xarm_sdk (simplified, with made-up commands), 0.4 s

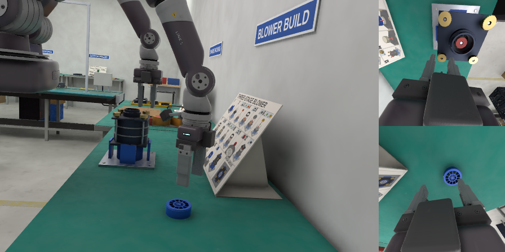R 455 -369 86, -1 0 -100, -71 -70 0, 77. L 440 40 201, 0 0 -100, -91 42 0, 33. Base. Camera 188 -964 326, 38 91 -18, 92 -37 9
right.set_servo_cartesian([455.2, -368.5, 86.1, 179.7, 0.2, -45.3])
right.set_gripper_position(695)
left.set_servo_cartesian([439.8, 39.8, 201.0, -179.8, -0.1, -114.9])
left.set_gripper_position(298)
base.move(0.0, 0.0, 0.0)

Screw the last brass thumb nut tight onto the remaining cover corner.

right.set_servo_cartesian([455.1, -368.7, 86.1, 179.8, 0.2, -45.3])
left.set_servo_cartesian([419.5, -22.0, 219.1, -180.0, -0.4, -111.3])
base.move(0.0, -0.1, 0.0)
